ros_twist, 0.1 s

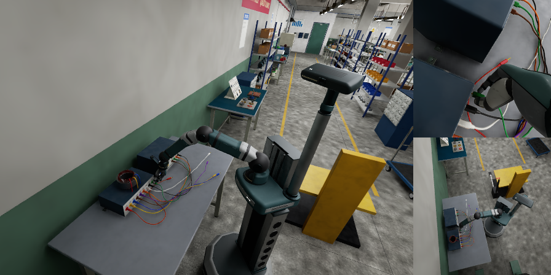R 584 -394 54, 62 22 -75, -60 -48 -64, 4, tips 12 34 123, 16 60 126, 7 45 63. Base. Camera 698 741 1108, -33 -79 -51, -94 34 8

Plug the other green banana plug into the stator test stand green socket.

twist: {linear: {x: -0.037, y: 0.039, z: -0.003}, angular: {x: 0.00, y: 0.00, z: 0.00}}
gripper: {position: 0.009}
thumb: {thumb_x: 0.009, thumb_y: 0.007, thumb_z: 0.009}
index: {index_x: 0.000, index_y: 0.000, index_z: 0.000}
middle: {middle_x: 0.000, middle_y: 0.000, middle_z: -0.010}
cmd_vel: {linear: {x: 0.000, y: 0.000}, angular: {z: 0.00}}
